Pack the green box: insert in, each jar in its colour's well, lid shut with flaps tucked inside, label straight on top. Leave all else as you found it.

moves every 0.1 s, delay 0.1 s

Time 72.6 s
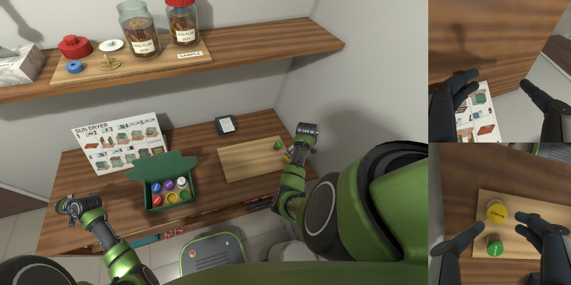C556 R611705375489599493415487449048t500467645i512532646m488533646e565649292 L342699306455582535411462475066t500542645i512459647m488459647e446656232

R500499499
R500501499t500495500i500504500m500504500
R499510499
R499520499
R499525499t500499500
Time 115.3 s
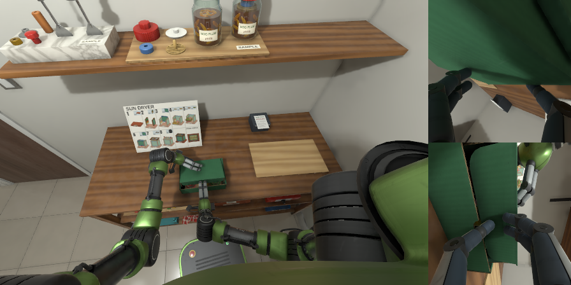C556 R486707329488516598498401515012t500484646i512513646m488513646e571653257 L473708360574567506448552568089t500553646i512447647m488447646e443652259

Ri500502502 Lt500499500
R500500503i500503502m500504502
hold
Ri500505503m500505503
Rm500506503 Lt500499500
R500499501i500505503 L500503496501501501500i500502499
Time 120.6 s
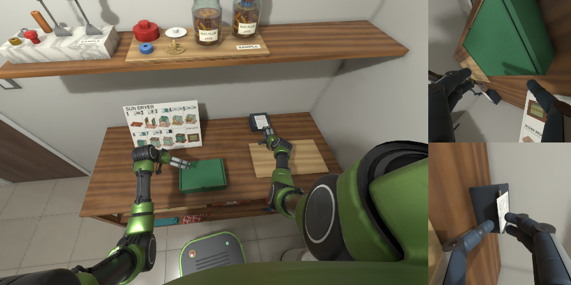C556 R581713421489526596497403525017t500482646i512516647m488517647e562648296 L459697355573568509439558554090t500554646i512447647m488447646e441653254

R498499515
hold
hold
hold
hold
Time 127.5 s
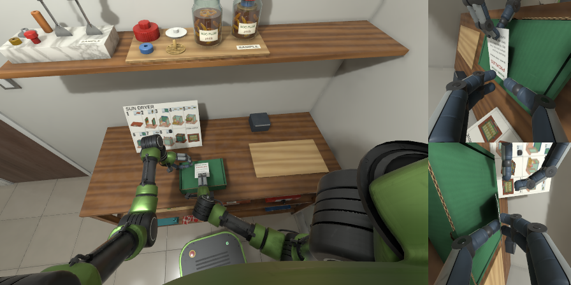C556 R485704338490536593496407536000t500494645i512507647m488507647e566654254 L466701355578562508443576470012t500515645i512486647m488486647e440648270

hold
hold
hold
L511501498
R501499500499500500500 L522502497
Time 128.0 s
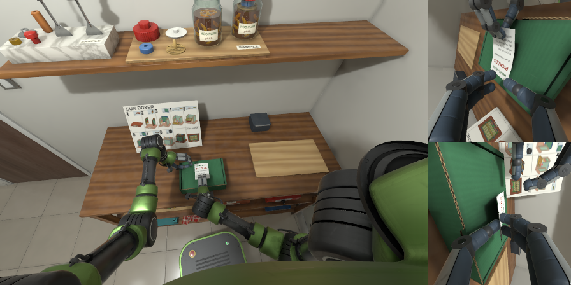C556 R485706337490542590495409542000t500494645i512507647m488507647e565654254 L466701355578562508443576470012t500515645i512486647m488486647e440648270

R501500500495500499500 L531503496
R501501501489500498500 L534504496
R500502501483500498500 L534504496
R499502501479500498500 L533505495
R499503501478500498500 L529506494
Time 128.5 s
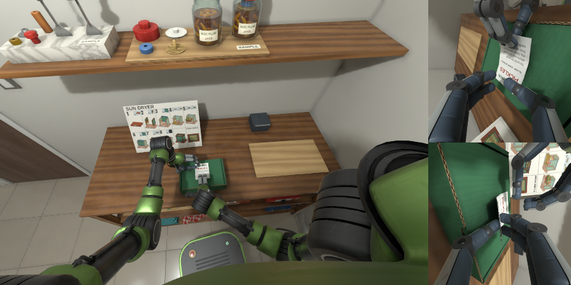C556 R485707337490551585494414551000t500494645i512507647m488507647e563654254 L477702354578562508443576470012t500515645i512486647m488486647e443649269

R499502501481500498500 L524507493
R499501500487499498500 L518509492
L514511492
R500500499497500500500 L508512493
L504512495
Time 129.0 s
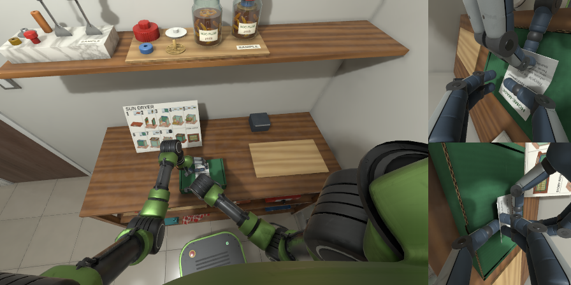C556 R485708337492570571491429570000t500494645i512507647m488507647e556655257 L486705352578562507443576470012t500515645i512486647m488486647e446649267

L501512498
L500512498
L500508499
Lt500504502
R499499499 Lt500506503
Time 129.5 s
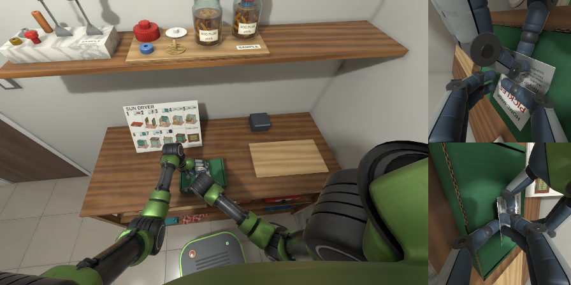C556 R485709338492571570492429570000t500494645i512507647m488507647e556655257 L487710351578562508443576470007t500510643i512486647m488486647e447650267

Lt500508504
Lt500509504
Lt500511504
Rt500501500i500503500m500503500 Lt500512504
Rt500501500 Lt500513504
Rt500500499 Lt500514504
Rt500500499i500503500m500503500 Lt500515505
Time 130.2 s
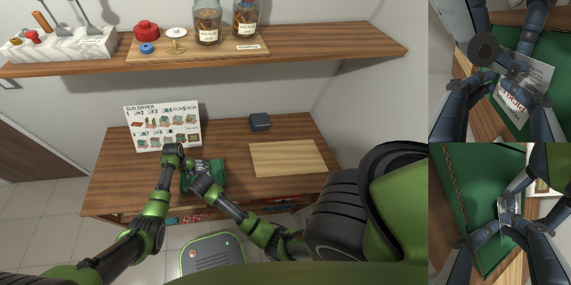C556 R485708338492571570492429570000t500494646i512509647m488509647e556655258 L487710351578562508442576470006t500510644i512486647m488486647e446650267

Lt500516505
Rt500501500i500503499m500503499 Lt500517505
Ri500503499m500503499 L501505499
R500499499 Lt500518505
Ri500504500m500504500 Lt500519505
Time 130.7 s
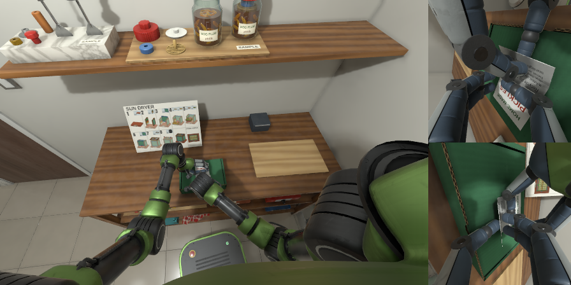C556 R485708338492571570492429570002t500493645i512512646m488512646e556655258 L487709351578562508443576470007t500511644i512486647m488486647e446650267

Ri500504501m500504501 Lt500520505
Ri500505501m500505501 Lt500521505
Ri500505501m500505501 Lt500522505
Ri500504500m500504500 Lt500522505
Ri500504500m500504500 Lt500523505
R500499499i500504500m500504500 Lt500523505
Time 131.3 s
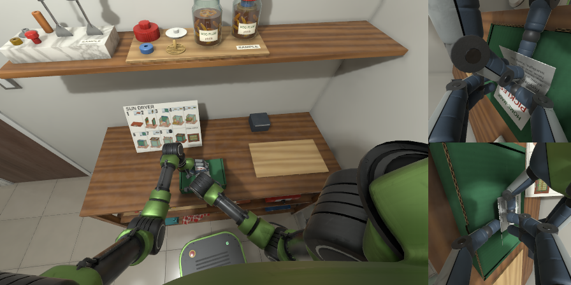C556 R485708338492571570492429570009t500493646i512520646m488520647e556655258 L487709352578562508443577471008t500512644i512486647m488486647e446650268

R501497495i500505500m500505500 Lt500524505
R502495490i500505500m500505500 Lt500524505
R502494486i500505500m500505500 Lt500525505
R503491482i500505500m500505500
R504487476i500504500m500504500 Lt500526505
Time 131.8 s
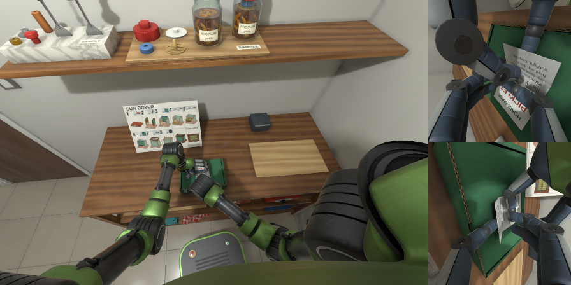C556 R485708336492570570492429570020t500489648i512527647m488527647e557655257 L487709351579561507443577470009t500512644i512486647m488486647e447650267

R508484471 Lt500527505
R519482473502500500500
R534482475505500500500 L501506504t500528505
R552482481508500501500 L500505504
R566482485511500501500 L499503507t500528505
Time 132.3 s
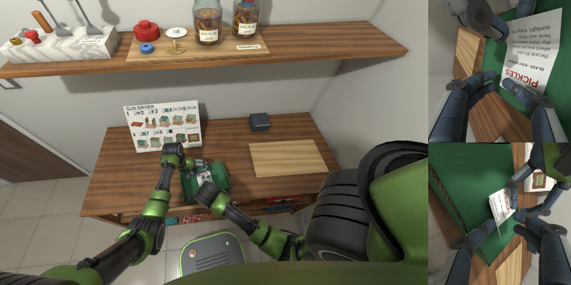C556 R492703328492568573492427568027t500486649i512530647m488530647e565654252 L488709351579561507443577470009t500513644i512486647m488486647e447650267

R575482488512500501500 L498503512t500529505
R579483490513500501500 L498503516
R577485491513500501500i500501500m500501500 L497504520
R571486492512500501500 L497505520t500522504
R559488493511500501500 L499506507t500519503
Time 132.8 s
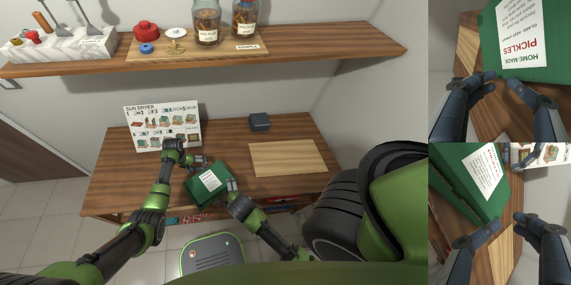C556 R522696324490555583494417555019t500494645i512530647m488530647e584643229 L486708358578562507443576470018t500522647i512486647m488486647e446647273

R547490493509500500500 L501504490t500508502
R529492494506500500500 L502499477t500484498
R515495495 L503498470t500479496
L504499467t500481496
L504500468t500486496
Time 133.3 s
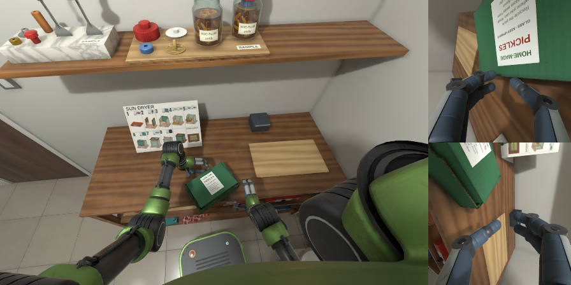C556 R537693322489547587494412547019t500494645i512530647m488531647e576632204 L487709352578562508443576470019t500522648i512486647m488486647e447649269

L504500469t500490497
L504499471t500492497
L502499479t500499500
Lt500503501
Lt500505502
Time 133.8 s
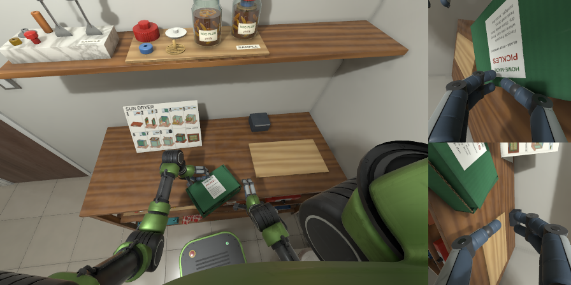C556 R537693322489547588494412547019t500494645i512530647m488531647e575631204 L489709341578562508443576470007t500511644i512486647m488486647e446653257

hold
Lt500505502
Lt500506502
R500503508497500500500 L500496499t500507502
R499507523492500499500 L500488498
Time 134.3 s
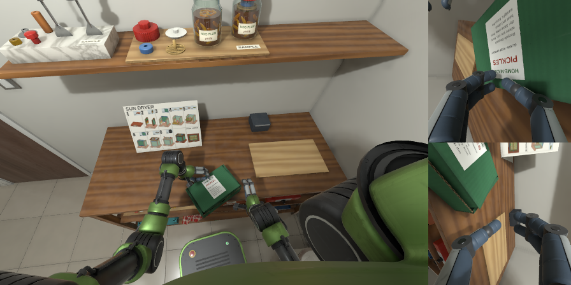C556 R537693322489547588494412547019t500494645i512530647m488531647e575631204 L489709341578562508443576470008t500512645i512486647m488486647e446653256

R498511542486500498500 L498482495t500507502
R496515559481500498500 L495480491501499500500t500502500
R496518565478500498500 L491483486502497501500t500498499
R498519562478500498500 L487488479503495501500t500497499
R499518549482496498500 L483493471504494502500
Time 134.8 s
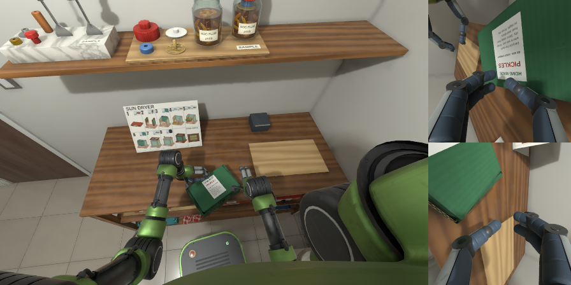C556 R536699341491565575492424565019t500494645i512530647m488531647e560646222 L487702338578562510443576470014t500517646i512486647m488486647e446654253

R501516533487490498500 L478497463505492502500
R502515519493480500500 L475500456505491503500t500499500
R503514510498470502500 L473501453506490503500
R504514506501462503500 L472502452506490503500
R504515505502458503500 L472503452506490503500
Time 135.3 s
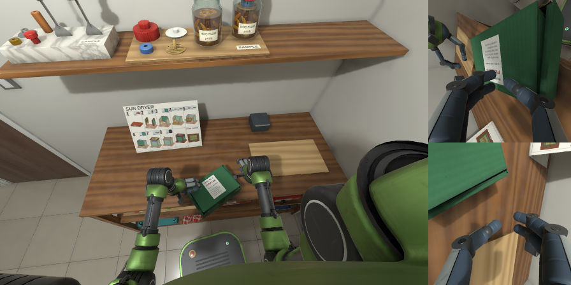C556 R536706353475575561475434571019t500494645i512531647m488531647e552654244 L477702322573564523443576469012t500515646i512486647m488486647e444656231

R504516504503456504500 L474506456505490503500
R505517503503456504500 L478511461505491503500
R505518501503456504500 L482518468504493502500
R504518500503455503500 L486523475504494502500
R504518500503455503500 L490528482
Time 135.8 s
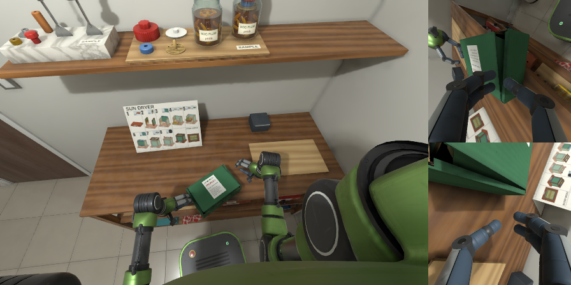C556 R537713354439571536443429542019t500494645i512531647m488531647e550655255 L468706306567564537445577467012t500515646i512486647m488486647e445652207

R503518500503455504500 L494532489
R503518500502456504500 L497531495
R503518500502456504500 L500527499
R501517500503458503500 L503521502
R498515498503462503500 L506516503
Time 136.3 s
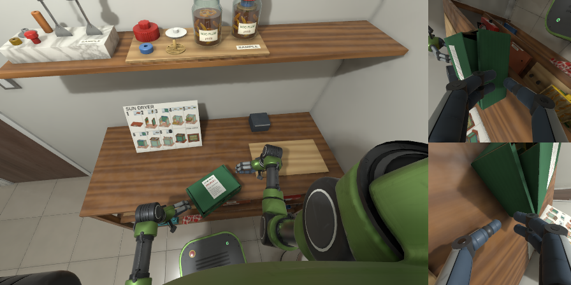C556 R538721354425566495434425499019t500494645i512531647m488531647e552655271 L466718303566564540445577467012t500515646i512486647m488486647e447650203

R493511494502471502500 L508511504
R488506490501483501500 L510506505
R486502488 L510502506
R486501488 L510500506
R490500492 L506500507
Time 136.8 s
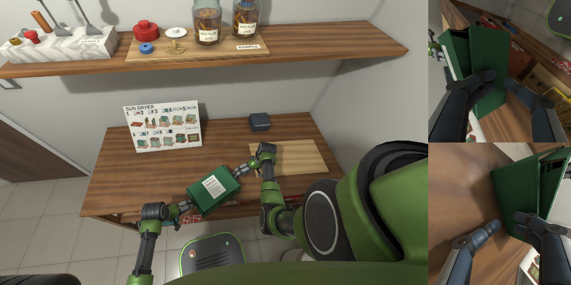C556 R534725350429564472440423477019t500494645i512531647m488531647e553654279 L469722305566564540445577467012t500515646i512486647m488486647e445651205

R493499496500501500500 L501500508500501500500
R495500499500503500500i500502500 L494500515500504500500
R494501501500506500500i500505501 L487500524500507500500m500497501
R492501502500508500500i500507501 L481500533500510500500i500499500m500496501
R490501503500510500500i500507501 L476500539500512500500m500495502
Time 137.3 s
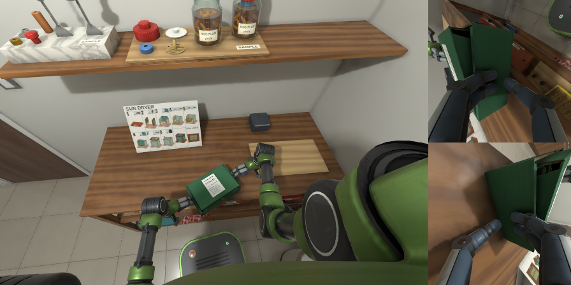C556 R532725350428564475439423479017t500494645i512526645m488531647e552654277 L467722311568564536443577470010t500515646i512487647m488489646e445653211

R488500502500511500500 L473499544500514500500i500498500m500494502
R486500502500511500500i500507501 L472499546500515501500
R485500502500512500500m500501500 L472499548499515501500m500494502
R484500502500512500500m500502500 L473499548499515501500m500493502
R484500501500511500500i500507501m500504501 L475499546500514501500i500497501
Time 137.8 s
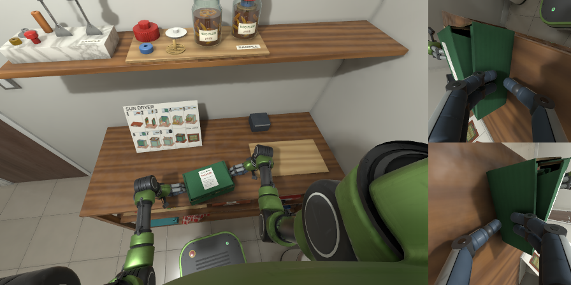C556 R528725352424564486437423488016t500494645i512526644m488529646e552655274 L457722328574564523439577481010t500515646i512487646m488488646e444656233

R484500501500510500500m500505501 L478498542500513501500m500493502
R485500501500509499500 L483498536500511501500m500493502
R487500501500507499500m500506501 L487498528500508501500
Rm500507501 L492498519500506501500m500492501
R494501499 Li500496502
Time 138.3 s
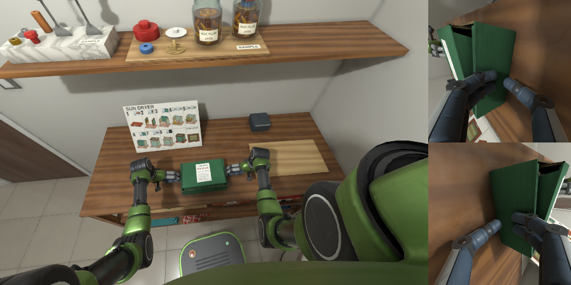C556 R523724352423564495436423496017t500494645i512528645m488529646e551655270 L449722342576564510437577491010t500515646i512488646m488487646e438653255

R496500498500501500500 Lm500492502
Li500495502
Li500495501
Lm500492502
R498500499 L500498500
R505498499 L494496499i500495501
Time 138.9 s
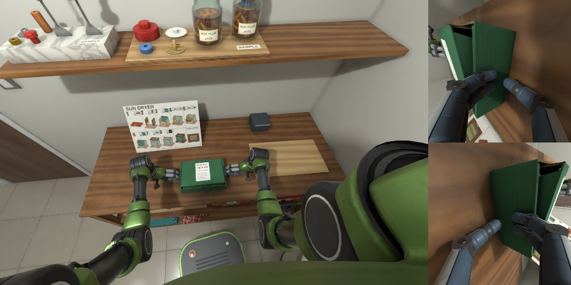C556 R522725352423564496436423497017t500494645i512528645m488529646e551655270 L448722344576564509436576492011t500515646i512487646m488486646e437652259

R513494499 L487491498499499500500i500495501
R520485497502502498500i500500501m500501501 L487479496496498499500i500497501m500494502
R523476494504504497500i500499501 L491466494493495498500i500502500m500501500
R526464489507507496500i500499501 L497452493489493497500i500503499m500505499
R528455484508509495500 L505444492486492496500m500506498
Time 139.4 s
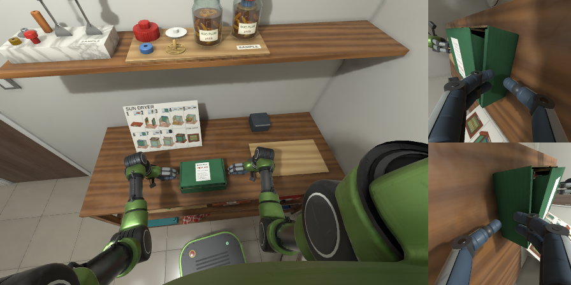C556 R529720352424566500434425497020t500494645i512531646m488532647e551655267 L444714343577564508437577487016t500515646i512484647m488480648e436652259

R530449482509511494500 L522449493488493496500
R530447482509511494500 L542461494492496497500
R527452483509510495500 L561476495495498498500
R523460486507508496500 L573486497m500501500
R515474491 L577492497
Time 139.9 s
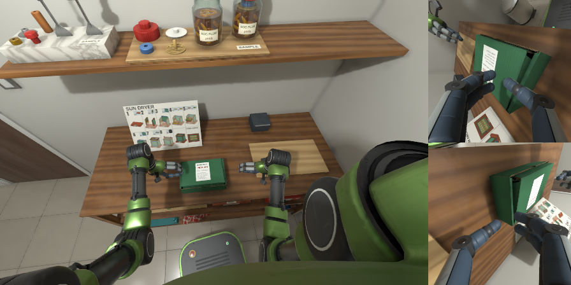C556 R541700346431570519428430497020t500494645i512531646m488531647e549655252 L458698342578562506442576472012t500515646i512485646m488485646e439652258

R508486495502502499500 L576495497
L567498497
L555501498
L537509497
R499500499 L521516497
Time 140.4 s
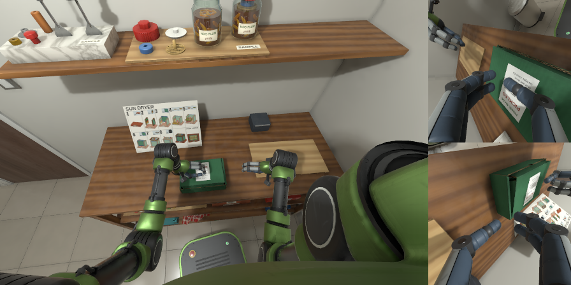C556 R543695344433571523427432498020t500494645i512531646m488531647e547655248 L486697341578562506442576471012t500515646i512485646m488486646e445653257

L509521497
L503521498
L501520498
L500518498
L500517497
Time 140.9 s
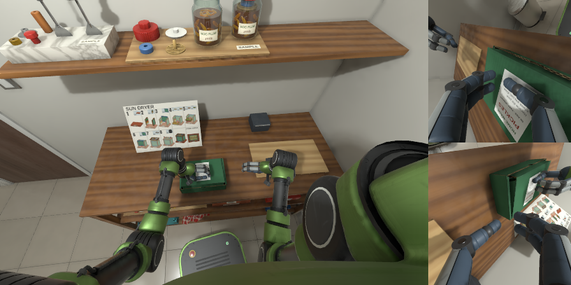C556 R543695344433571523427431498020t500494645i512531646m488531647e547655248 L489705340579561506442576471011t500514645i512485646m488486646e446653257

L500516497
L500511498
L500506499t500503501
hold
hold
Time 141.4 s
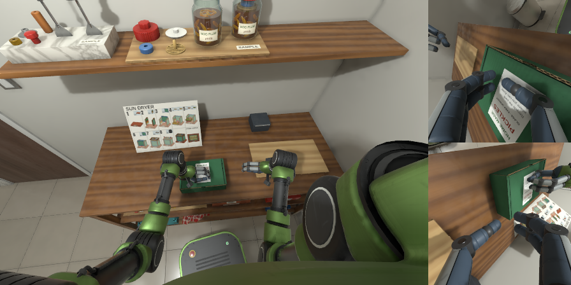C556 R543695345433571523427431498020t500494645i512531646m488531647e547655248 L489709340579561506442576471009t500512644i512485646m488486646e446653257

Lt500506502
Lt500507502
Lt500508502
hold
Rt500479500i500496500m500495500 L500493499t500518502i500492500m500492500
Rt500472500i500502500m500502500 L499478499t500530501i500484500m500483500
L489468494502499501500t500534500i500483500m500482500
L472466487505498504500t500529499
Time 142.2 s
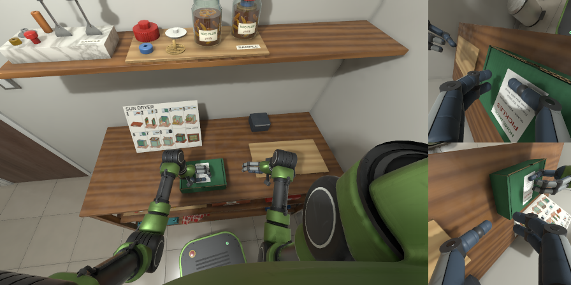C556 R543695345433571523427431498039t500474646i512530646m488530647e547655248 L489706340579562506442576471036t500529645i512476647m488476647e446653256

L454471478509497506500t500509499i500494500
L438479472511496508500t500493501
L430485468513495508500t500487501
L425489466513495509500
L426490466513495509500
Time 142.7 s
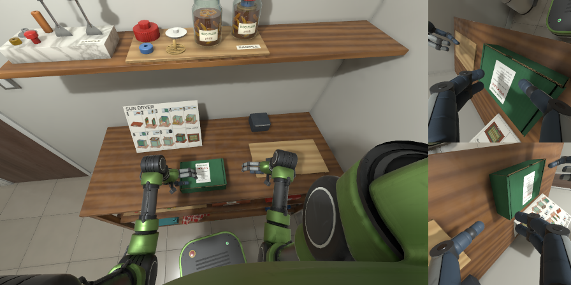C556 R543695345433570523427431498049t500466645i512532646m488533647e547655248 L468696331572567519437574478053t500538646i512468647m488467646e444655241

L428491467513495510500
L435492471512495509500t500499500
L445494475510496508500t500499500
L461496482507497505500
L478498489
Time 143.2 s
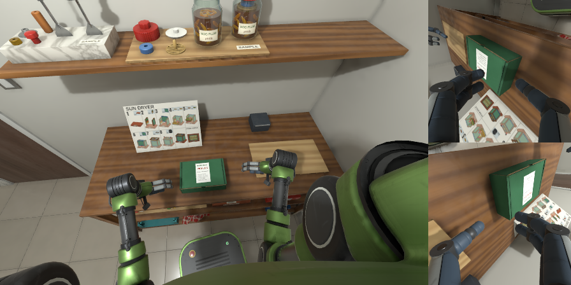C556 R543695345433571523427431498049t500466645i512532646m488533647e547655249 L441693320562570534429569486050t500535646i512468647m488467646e447655224

L490499495502499502500
hold
hold
hold
hold
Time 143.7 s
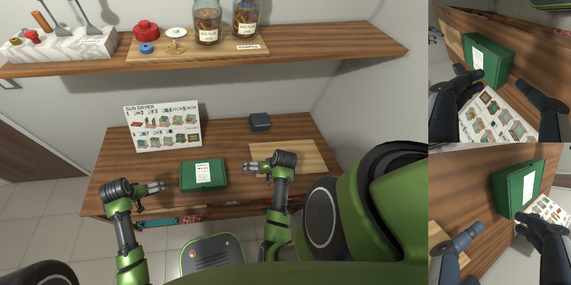C556 R543695345433571523427432498049t500466645i512532646m488533647e547655249 L437693318560571537428568487050t500534646i512468647m488467646e449655221

hold
hold
hold
hold
hold
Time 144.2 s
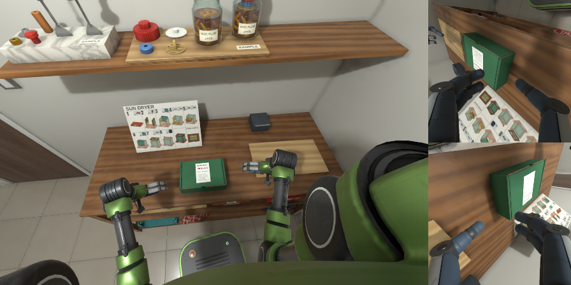C556 R543695345433571523427432498049t500466645i512532646m488533647e547655249 L437693318560571537428568487050t500534646i512468647m488467646e449655221

hold
hold
hold
hold
hold
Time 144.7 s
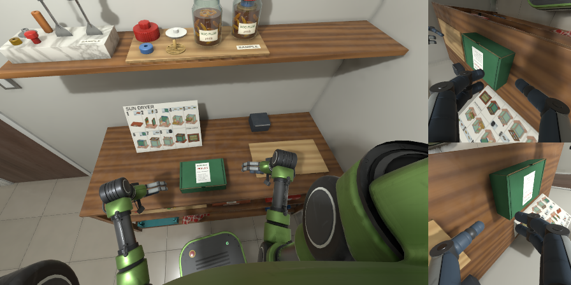C556 R543695345433571523427432498049t500466645i512532646m488533647e547655249 L437693318560571537428568487050t500534646i512468647m488467646e449655221

done
